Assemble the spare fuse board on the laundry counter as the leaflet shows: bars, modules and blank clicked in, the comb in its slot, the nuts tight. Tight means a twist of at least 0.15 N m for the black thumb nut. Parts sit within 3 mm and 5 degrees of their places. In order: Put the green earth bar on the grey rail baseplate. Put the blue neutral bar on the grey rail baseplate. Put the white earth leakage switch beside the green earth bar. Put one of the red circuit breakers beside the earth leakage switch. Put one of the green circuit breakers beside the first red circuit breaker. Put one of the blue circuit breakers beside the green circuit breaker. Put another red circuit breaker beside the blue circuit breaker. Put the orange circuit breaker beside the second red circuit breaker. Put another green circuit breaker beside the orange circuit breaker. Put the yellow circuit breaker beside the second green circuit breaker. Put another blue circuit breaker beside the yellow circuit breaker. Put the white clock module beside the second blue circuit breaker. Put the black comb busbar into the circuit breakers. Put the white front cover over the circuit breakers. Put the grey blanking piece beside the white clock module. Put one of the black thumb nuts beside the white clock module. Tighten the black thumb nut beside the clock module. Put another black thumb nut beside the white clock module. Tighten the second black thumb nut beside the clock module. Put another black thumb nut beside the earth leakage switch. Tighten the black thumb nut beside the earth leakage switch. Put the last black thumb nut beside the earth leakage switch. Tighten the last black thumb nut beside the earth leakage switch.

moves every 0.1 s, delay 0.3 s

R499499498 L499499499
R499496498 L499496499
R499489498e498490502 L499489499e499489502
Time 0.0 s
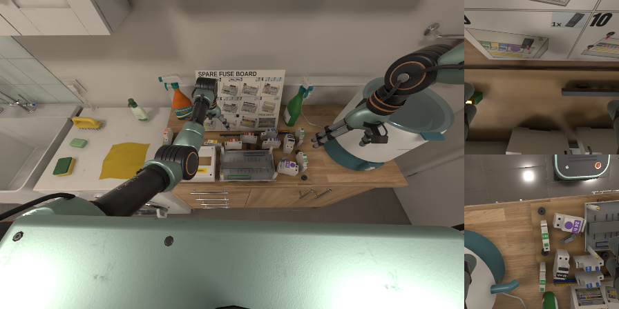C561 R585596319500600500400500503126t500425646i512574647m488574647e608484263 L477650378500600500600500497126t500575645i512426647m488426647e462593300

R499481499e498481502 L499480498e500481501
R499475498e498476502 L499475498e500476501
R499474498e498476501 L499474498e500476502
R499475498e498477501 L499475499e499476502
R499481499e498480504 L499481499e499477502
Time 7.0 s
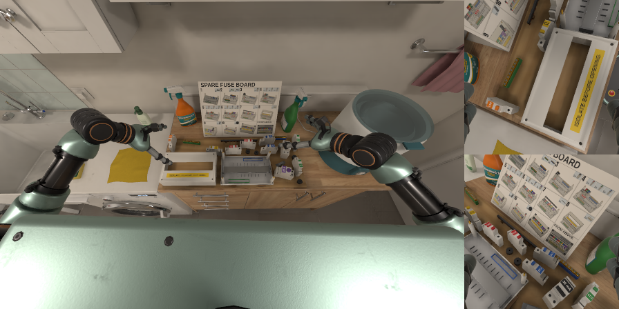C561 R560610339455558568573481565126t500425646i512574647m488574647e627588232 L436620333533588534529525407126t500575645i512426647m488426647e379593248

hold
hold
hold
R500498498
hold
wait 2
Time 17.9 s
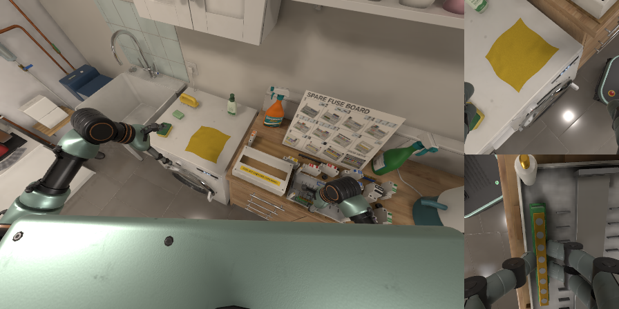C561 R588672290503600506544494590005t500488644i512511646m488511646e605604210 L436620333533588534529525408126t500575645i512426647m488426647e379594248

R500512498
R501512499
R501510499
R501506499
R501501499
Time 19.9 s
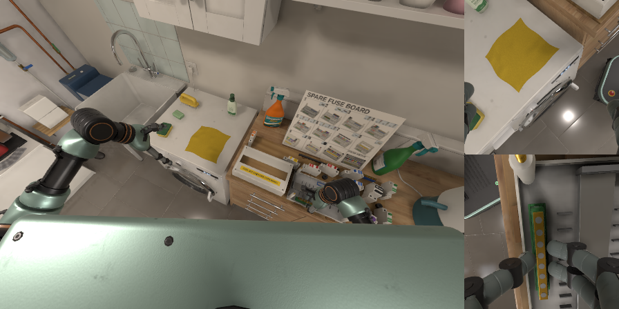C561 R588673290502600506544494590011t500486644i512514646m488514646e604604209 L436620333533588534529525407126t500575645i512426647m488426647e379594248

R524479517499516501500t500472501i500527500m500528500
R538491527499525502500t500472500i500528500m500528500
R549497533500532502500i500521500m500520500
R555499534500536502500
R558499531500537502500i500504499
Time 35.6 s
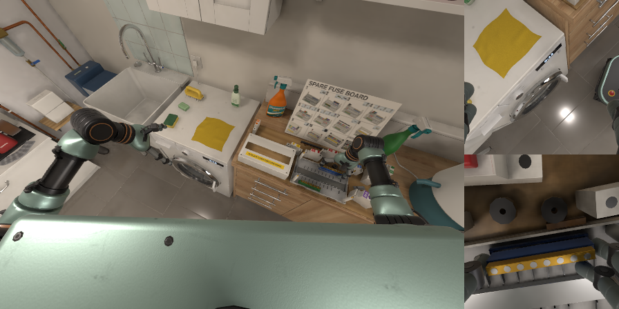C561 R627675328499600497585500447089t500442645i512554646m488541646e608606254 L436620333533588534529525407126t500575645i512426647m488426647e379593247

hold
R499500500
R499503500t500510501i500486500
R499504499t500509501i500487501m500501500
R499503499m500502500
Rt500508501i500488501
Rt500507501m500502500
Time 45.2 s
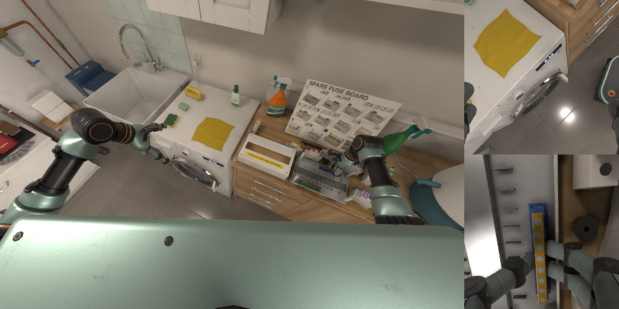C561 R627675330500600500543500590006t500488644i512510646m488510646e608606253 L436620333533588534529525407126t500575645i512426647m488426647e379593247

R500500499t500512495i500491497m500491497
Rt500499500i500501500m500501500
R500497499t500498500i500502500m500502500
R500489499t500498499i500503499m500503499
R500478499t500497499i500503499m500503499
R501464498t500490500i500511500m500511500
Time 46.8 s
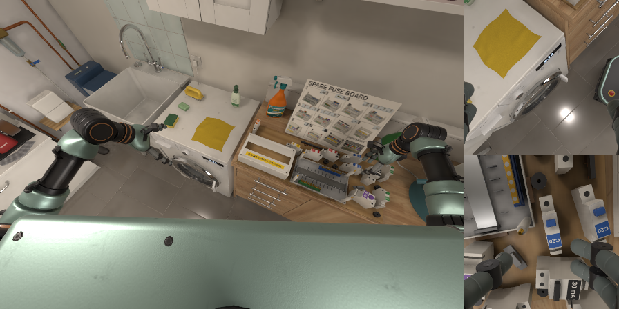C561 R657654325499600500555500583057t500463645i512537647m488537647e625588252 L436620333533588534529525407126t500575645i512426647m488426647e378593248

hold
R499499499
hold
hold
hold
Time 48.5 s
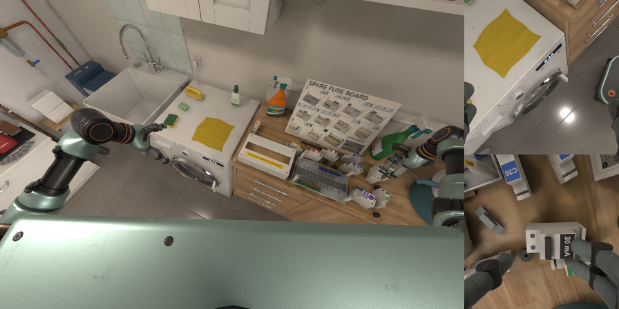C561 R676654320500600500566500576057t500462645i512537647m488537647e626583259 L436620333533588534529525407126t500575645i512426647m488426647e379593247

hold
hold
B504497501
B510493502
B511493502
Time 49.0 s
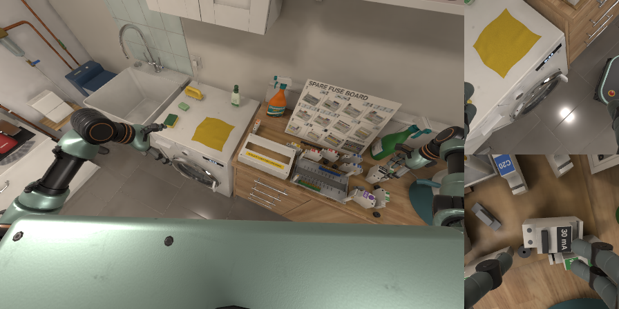C561 R678653320500600500567500574057t500462645i512537647m488537647e626583260 L436620333533588534529525407126t500575645i512426647m488426647e379593247

R501502502500500500500
hold
hold
hold
hold
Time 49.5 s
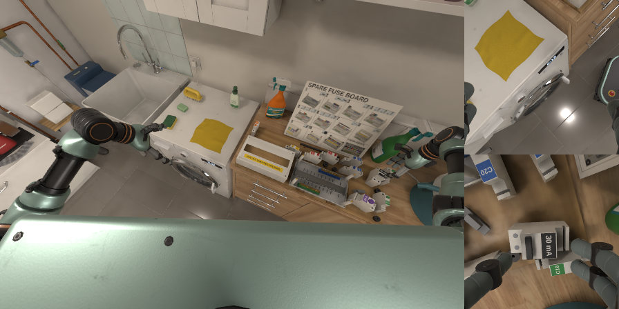C561 R677654319500600500567500574057t500462645i512537647m488537647e625583258 L436621333533588533529524407126t500575645i512426647m488426647e378593246

hold
hold
hold
hold
hold
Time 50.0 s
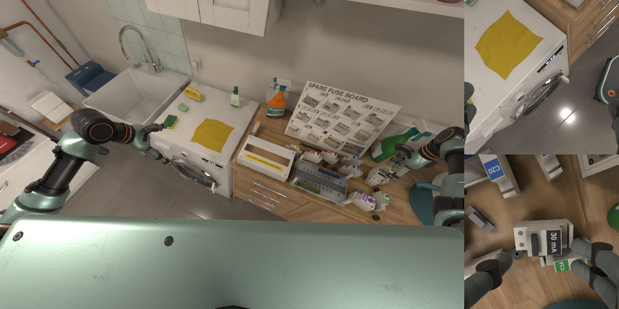C561 R678653320500600500567500574057t500462645i512537647m488537647e627583260 L436620333533588534529525408126t500575645i512426647m488426647e379593248

hold
hold
R499499500
hold
hold
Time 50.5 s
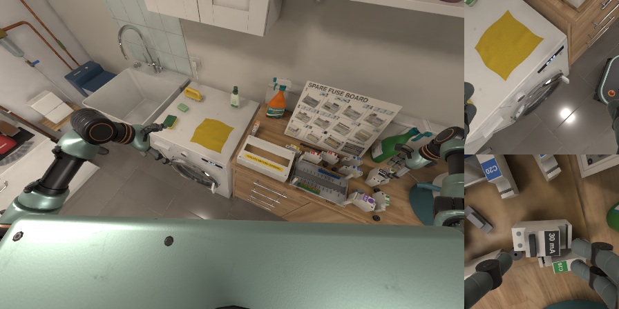C561 R678653320500600500567500574057t500462645i512537647m488537647e627583260 L436620333533588534529525408126t500575645i512426647m488426647e379593248

R499505498 L499499499
R499512498
R499521498
R500524499
R499520499
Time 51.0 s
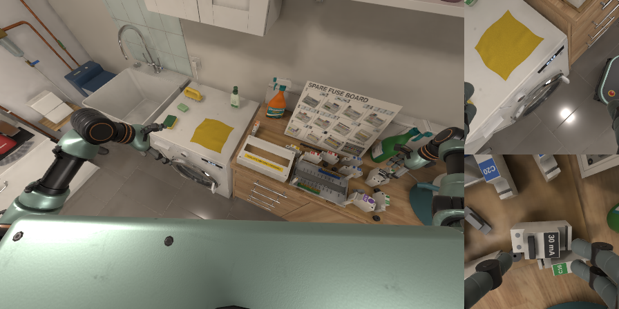C561 R678655320500600500567500574057t500462645i512537647m488537647e626583260 L436620333533588534529525407126t500575645i512426647m488426647e379593247

R499513500
R500505499
hold
hold
R499498499
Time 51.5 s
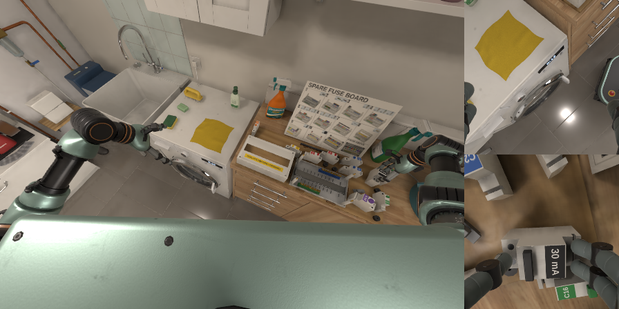C561 R678665320500600500567500574057t500462645i512537647m488537647e623585266 L436620333533588534529525407126t500575645i512426647m488426647e379593247

hold
hold
hold
R500498499
R500498499
hold
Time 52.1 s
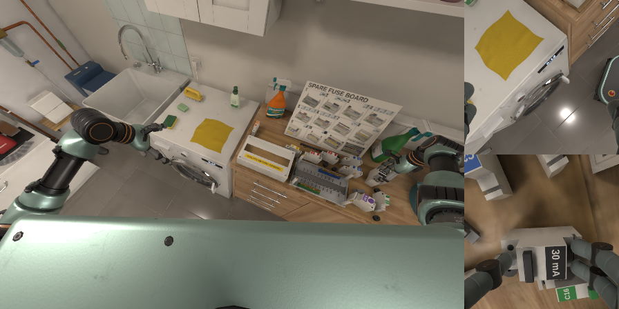C561 R678665320500600500567500574057t500462645i512537647m488537647e622585266 L436620333533588534529525407126t500575645i512426647m488426647e379593248

hold
Rt500504500i500496500m500496500
Rt500505500i500495500m500495500
Rt500505500i500495500m500495500
Rt500505500i500495500m500495500
Rt500505500i500495500m500495500
Rt500505500i500495500m500495500
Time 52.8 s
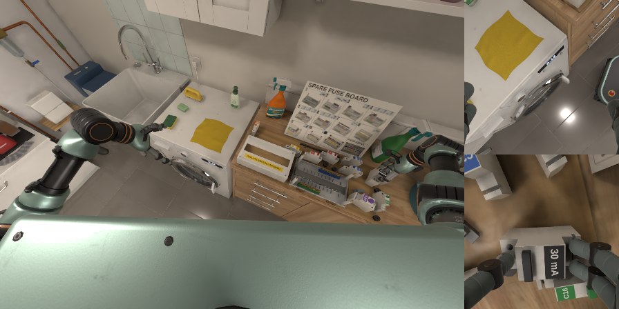C561 R678665320500600500567500574052t500465645i512534647m488534647e622585267 L436620333533588534529525407126t500575645i512426647m488426647e379593248

Rt500499500i500495500m500495500
Rt500506499i500495499m500495499
Rt500520494i500486496m500486496
Rt500532487i500477492m500477492
R499497499t500534485i500475491m500474491
R497489499t500534485i500473491m500473491
R493479500m500473490
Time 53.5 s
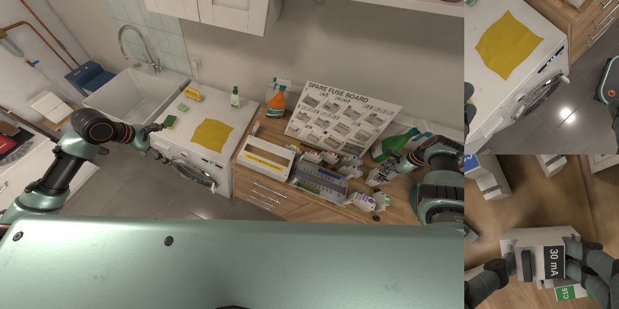C561 R678665320500600500567500574040t500470645i512528647m488528647e622585267 L436620333533588534529525407126t500575645i512426647m488426647e379593247

R484471500500499499500
R476466500501498500500
R471465500501498500500
R463463502501497500500
R453466503502496500500
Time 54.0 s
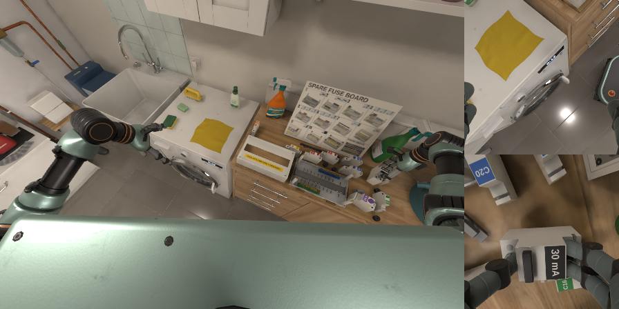C561 R675658320501600500567499575039t500472645i512527646m488527646e625585259 L436620333533588534529525407126t500575645i512426647m488426647e378593247

R444470503502495500500
R434483504502494500500
R427495505502493500500
R424497505502494500500
R424492505502494500500
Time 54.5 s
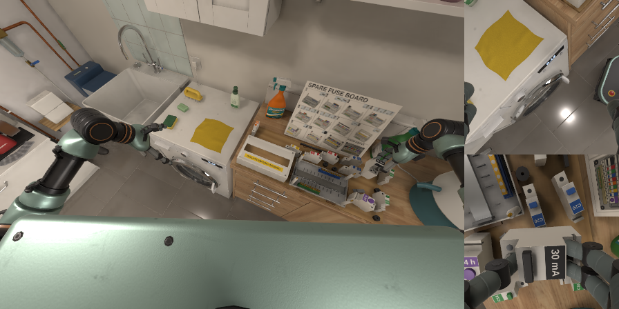C561 R654642322502600503562496579039t500472645i512527646m488527646e633577244 L436620333533588534529525407126t500575645i512426647m488426647e379593248

R425492506502493499500
R425495506502493499500
R430498505502494499500
R437499504502495499500
R454502503501496499500
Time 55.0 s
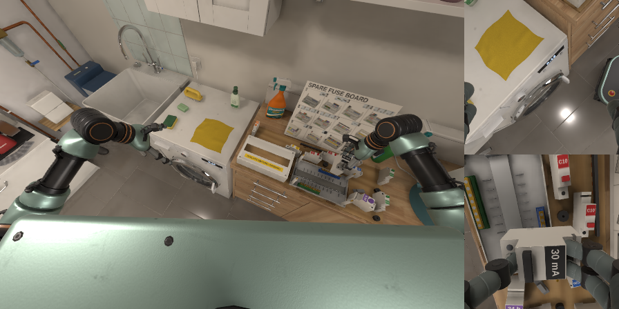C561 R616640325504600506551493585039t500472645i512527646m488527646e625591243 L436620333533588534529525407126t500575645i512426647m488426647e379594248

R471505501500497499500
R487504499
hold
hold
hold
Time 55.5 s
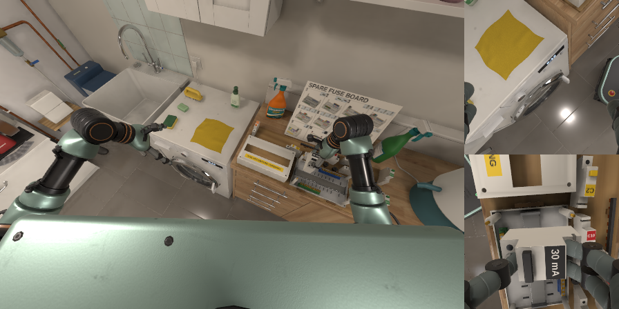C561 R589641328505599509544489589039t500472645i512527646m488527646e597614250 L436620333533588534529525407126t500575645i512426647m488426647e380593247

hold
hold
R500503499498500502500
R501509499496499503500
R502521498496499504500
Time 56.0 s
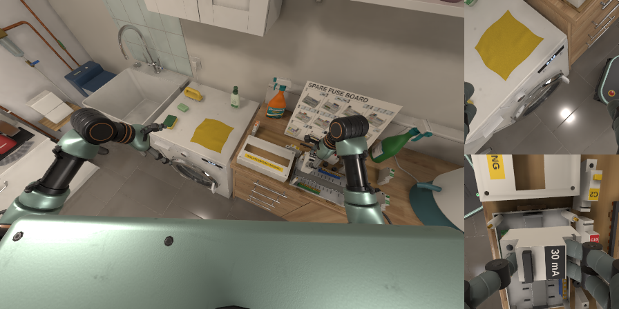C561 R588641328505599509544490589039t500472645i512527646m488527646e594615250 L436620333533588534529525407126t500575645i512426647m488426647e379593248

R502532498496499503500
R501537497497500502500
R500534498
R499527499
R500519499
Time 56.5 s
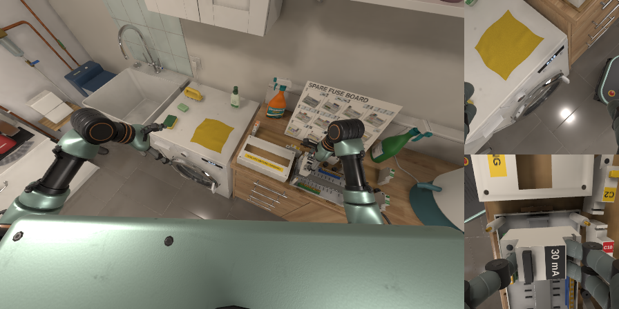C561 R588650327500600503543497590039t500472645i512527646m488527646e594615250 L436620333533588534529525407126t500575645i512426647m488426647e379593247

R500515499
R500516499
R499519499
R498521500
hold
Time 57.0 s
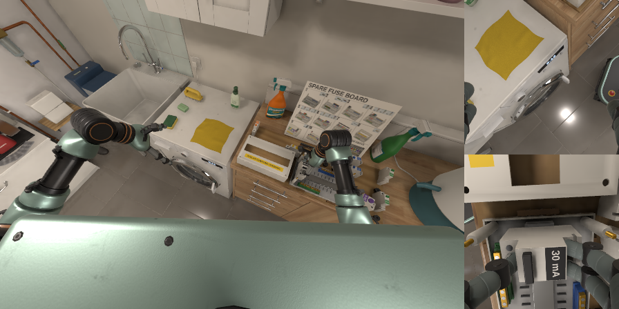C561 R589662328500600503543498590038t500472644i512528646m488528646e590617249 L436620333533588534529525408126t500575645i512426647m488426647e379594248

hold
R498515501
R498510501
R498506501
R498503500
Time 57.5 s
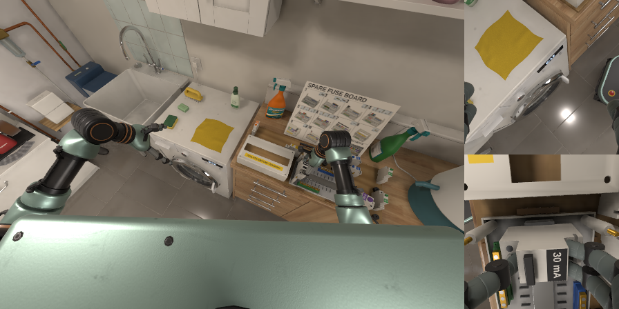C560 R589663329500600504543497590038t500473643i512528645m488528646e591617250 L436620334533588534529525408126t500575645i512426647m488426647e380594250

R498502500
hold
hold
hold
R500502499
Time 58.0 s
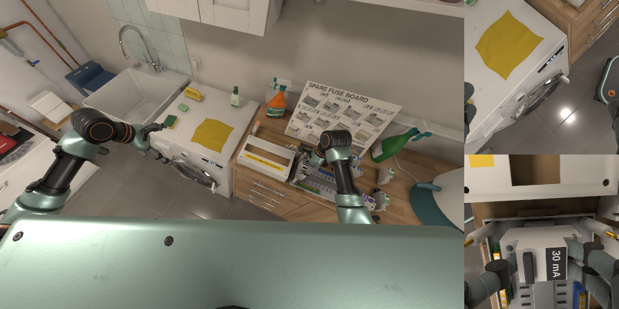C561 R588662328500600503543498590038t500473644i512528646m488528646e590617248 L436620333533588534529525408126t500575645i512426647m488426647e379594248

R499501499
hold
R500501499
R500501499
hold
hold
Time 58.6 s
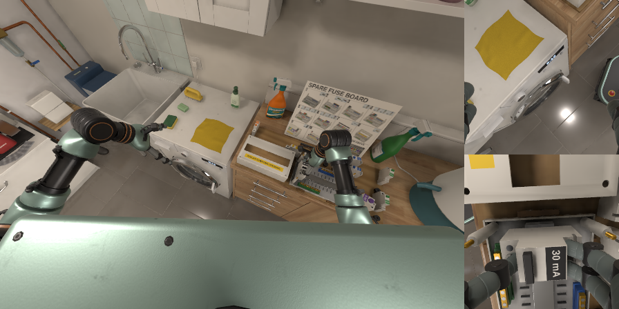C561 R588662328500600503543498590038t500472644i512528646m488528646e590617248 L436620333533588534529525408126t500575645i512426647m488426647e379594248

R500499499
R500497499
R500494499
R500491499
R500490499
R500492498
hold
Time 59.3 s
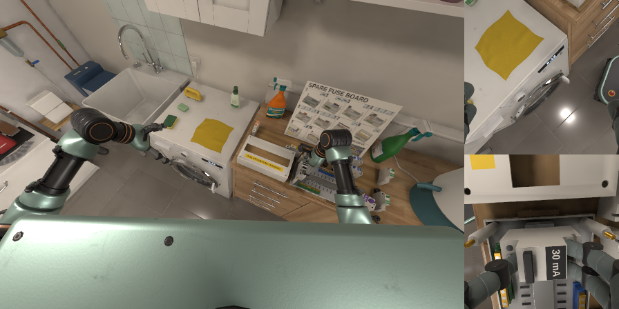C561 R588661327500600502543498590038t500472644i512528646m488528646e590617248 L436620333533588534529525407126t500575645i512426647m488426647e379593248

hold
hold
hold
hold
R501499499
hold
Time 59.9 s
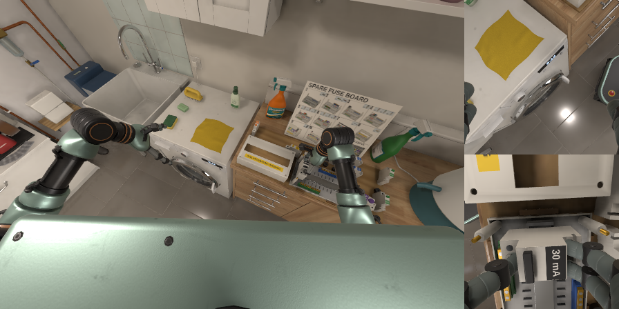C561 R588658327500600502543498590038t500472644i512528646m488528646e591617248 L436620333533588534529525407126t500575645i512426647m488426647e379593248

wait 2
R500500498501500499500
R500503498
R500506497
R500508498501500499500
R500510498
R500511499
R500512499
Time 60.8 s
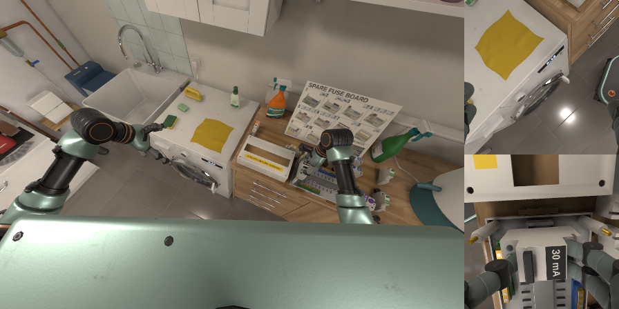C561 R588660327501600503543497590038t500472644i512528646m488528646e591617247 L436620333533588534529525407126t500575645i512426647m488426647e379593248

R500512499
R500514498
R501515499
hold
R501513499
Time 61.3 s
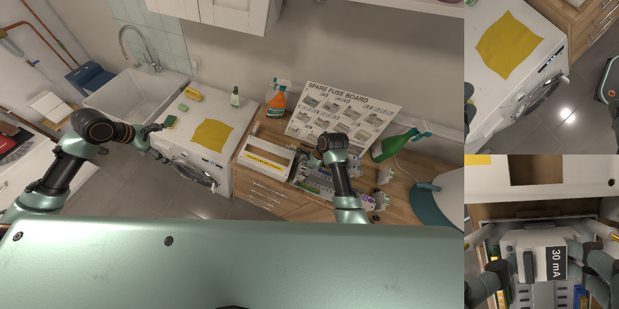C561 R588664328502600504543495590038t500473644i512528646m488528646e589618247 L436620333533588534529525408126t500575645i512426647m488426647e380594248

R501508499
R501502499
R501498499
R501495498
R500495498
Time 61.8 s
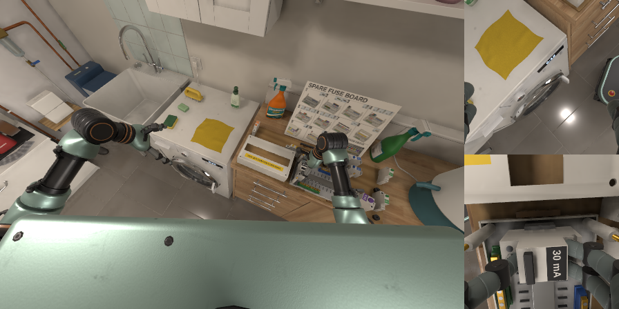C561 R589664328502600504543495590038t500473644i512528646m488528646e589618248 L436620334534588534529525408126t500575645i512426647m488426647e380594249

R500495498
hold
hold
hold
R500499500t500521493i500483495m500483495
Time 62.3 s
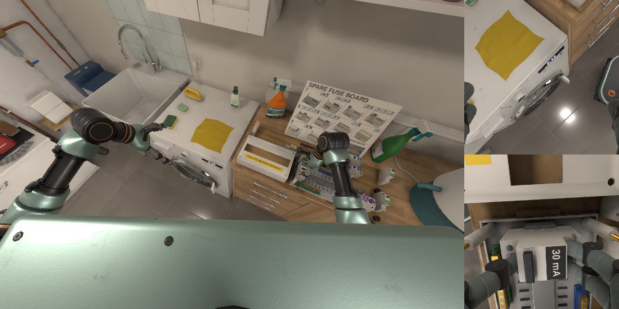C561 R588663327501600503543496590038t500473644i512528647m488528646e589618246 L436620333533588534529525407126t500575645i512426647m488426647e379593247

R500501500t500504499i500497499m500497499
R500500499t500499500i500501500m500501500
R500496498t500498500i500502500m500502500
R500489498t500497500i500503500m500503500
R501480499t500494500i500506500m500506500
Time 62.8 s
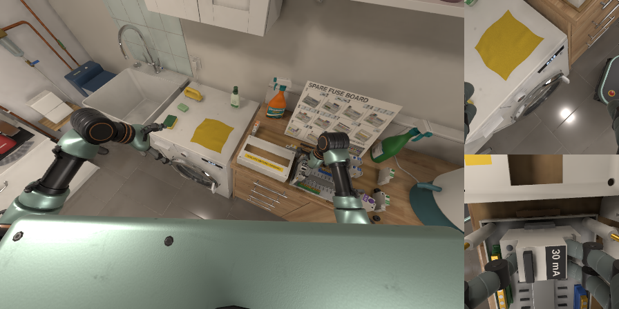C561 R588664327501600503543496590040t500472644i512529647m488529646e589618246 L436620333533588534529525407126t500575645i512426647m488426647e379593247

R501470500500499500500t500494501i500507500m500506500
R502465500500496500500t500495501i500505500
R506473505499486500500t500497501i500502500
R511487511499474500500
R516496517499461499500
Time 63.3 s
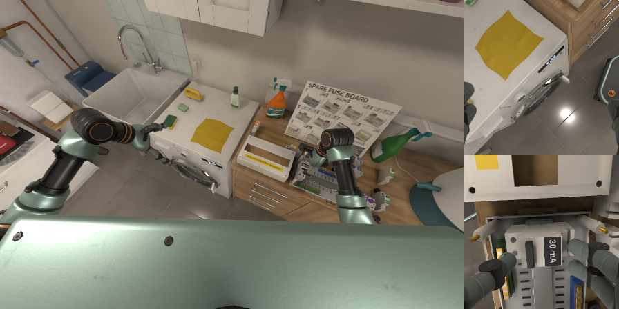C561 R588654327502600504542496591054t500465645i512536647m488536647e593616249 L436620333533588534529525407126t500575645i512426647m488426647e379593248

R520499521499453499500t500499500
R522500523498448499500
R522499522499448499500
R522500522499447499500
R522501522499448499500
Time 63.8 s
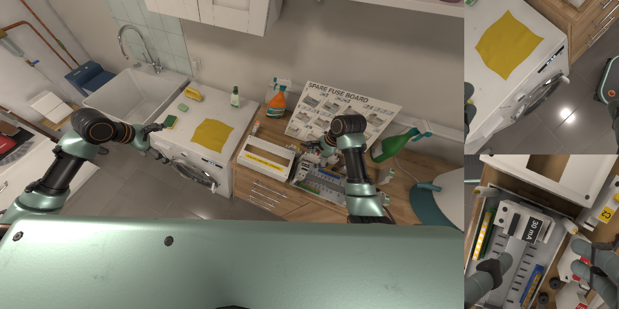C561 R594649334501600503491498600057t500463646i512537647m488537646e596613256 L436620333533588534529525407126t500575645i512426647m488426647e379593248

R517506519500457499500
R512511512500470500500
R507512506500482500500
hold
hold
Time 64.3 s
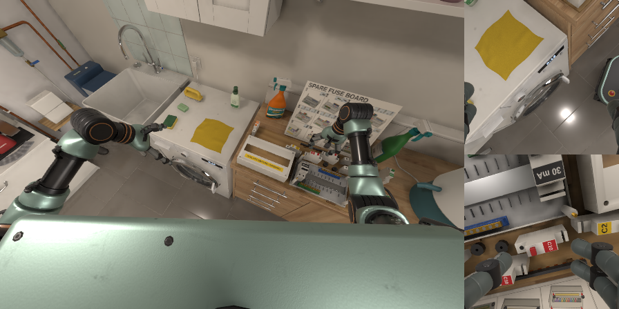C561 R605650346500600500417500556058t500462645i512537647m488537646e597608268 L436620333533588534529525407126t500575645i512426647m488426647e379593247

hold
hold
R500505499
R500513499
R499521499
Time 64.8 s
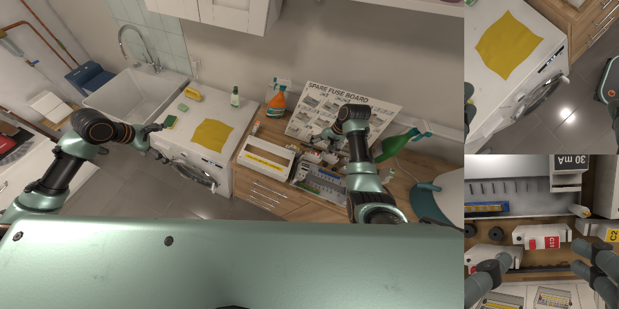C561 R607654347500600500409500542058t500462645i512537647m488537646e596607269 L436620333533588534529525407126t500575645i512426647m488426647e379593247

R499525499
R499521499
R500513499
R500505499
hold
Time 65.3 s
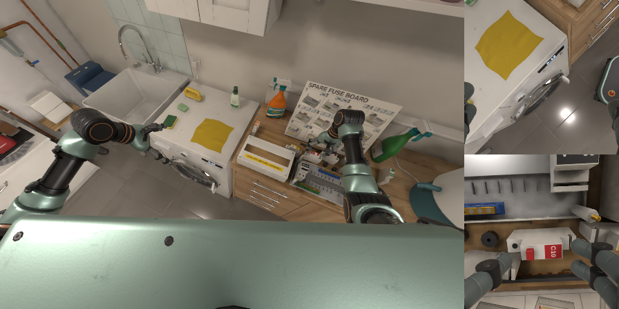C561 R607661348500600500410500543058t500462645i512537647m488537646e594609269 L436620333533588534529525407126t500575645i512426647m488426647e379593247

hold
hold
Rt500508500i500491500m500492500
Rt500504500i500497500m500497500
Rt500515497i500489498m500489498
Rt500505500i500494500m500495500
